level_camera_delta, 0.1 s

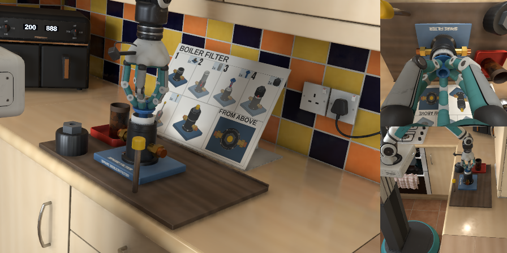R -78 295 1089, 0 100 0, 15 0 99, 19, tips 0 -18 146, 16 -5 147, 10 13 146, -11 15 146, -18 -5 147. Base. Camera 477, 3 30 95, 99 -11 0

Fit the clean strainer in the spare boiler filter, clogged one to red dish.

R500503500500500500485t500511494i481506489m489486490r510485490l519504489 B500500500
